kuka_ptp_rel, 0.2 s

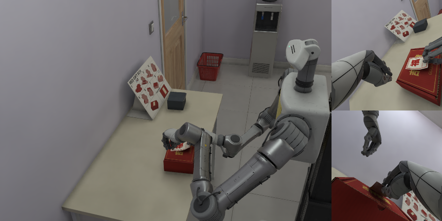R joints 9 30 -58 105 -80 -52 103, 544 -61 965, 85 14 -50, 50 8 86, 0, tips 17 43 133, 25 55 135, 6 56 135, -11 52 130. L joints 39 44 -50 128 26 -71 47, 593 84 1042, 17 -11 -98, -84 50 -20, 0, tips 18 -45 134, 25 -56 135, 6 -54 135, -11 -56 131. Torso joints 824. Base. Camera 163 1231 2064, 31 -78 -55, -94 -34 -5

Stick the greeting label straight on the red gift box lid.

R: PTP_REL {A1 0.08, A2 -0.02, A3 0.04, A4 -0.10, A5 0.07, A6 0.06, A7 0.05}
L: PTP_REL {A1 2.85, A2 -0.74, A3 -1.94, A4 -2.91, A5 4.73, A6 1.76, A7 -4.39}
L: GRIP(0.4)
